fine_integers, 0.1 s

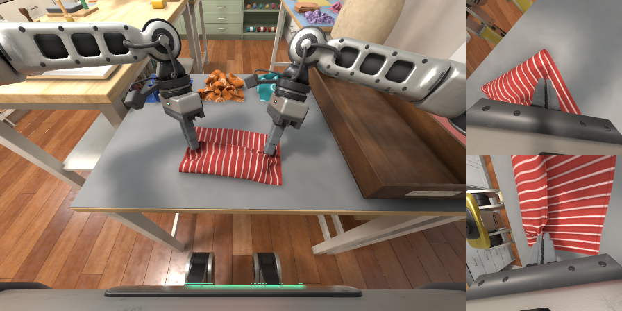R 372 -87 42, -42 24 -88, 90 2 -43, 2. L 387 100 42, -32 -14 -94, 71 62 -33, 2. Base. Head 0 53. Camera 114 0 352, 61 0 -80, 0 -100 0
37185,-8744,4191,-19130,-18408,1958,194,38727,10039,4236,-12085,-26161,3846,226,0,0,0,9,9205

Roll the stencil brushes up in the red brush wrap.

37451,-8838,3058,-18785,-18095,2544,481,39066,10059,3119,-11964,-25885,4256,554,0,4,1,5,9201
